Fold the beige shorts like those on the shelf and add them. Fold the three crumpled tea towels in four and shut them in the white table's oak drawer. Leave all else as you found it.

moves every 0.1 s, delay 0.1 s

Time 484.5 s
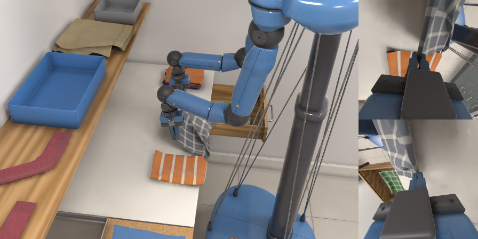C538 R508813684521598497403521512002e573742673 L500814614521598497597479488010e555747576

R485522502 L484519502
R486522502 L485520501
R487521502 L487520501
R488520502500501500500 L488519501500501501500
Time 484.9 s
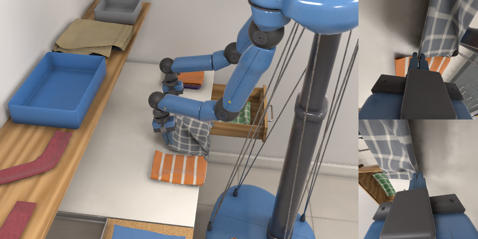C538 R501823685522597497403523512002e561737675 L493823615523597497597477488008e546744580

R492516501 L491515501
R495511501 L494511500
R498506501
L499501500
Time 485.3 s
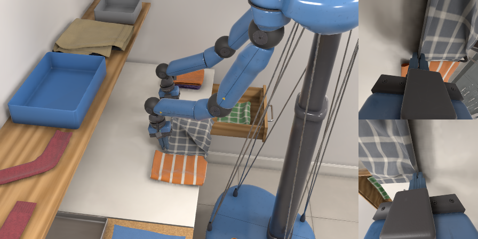C538 R498829685523597497404523513002e554732676 L489829616522597497597478487008e542743582

hold
hold
hold
hold
